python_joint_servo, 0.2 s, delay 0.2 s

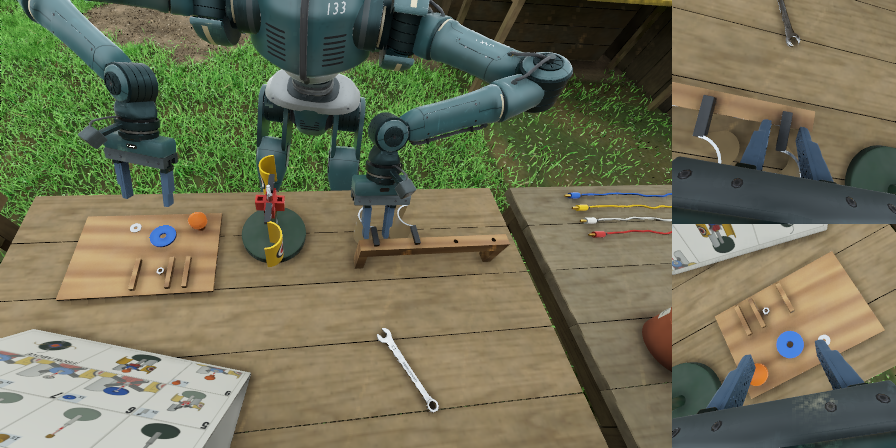R joints 117 60 -123 122 -110 65 72, 477 -264 933, 47 -4 -88, -9 -100 -1, 74. L joints 100 50 -108 122 -119 75 87, 475 203 904, 47 8 -88, 17 -99 0, 32. Torso joints 343. Base. Camera 833 96 1462, -55 3 -84, -9 99 10
right.servo_j([2.051, 1.054, -2.138, 2.130, -1.924, 1.129, 1.250])
right.gripper.move(0.074)
left.servo_j([1.749, 0.877, -1.887, 2.122, -2.071, 1.303, 1.522])
left.gripper.move(0.032)
torso.move(0.343)
base.move(0.000, 0.000, 0.000)

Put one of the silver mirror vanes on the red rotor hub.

left.gripper.move(0.000)
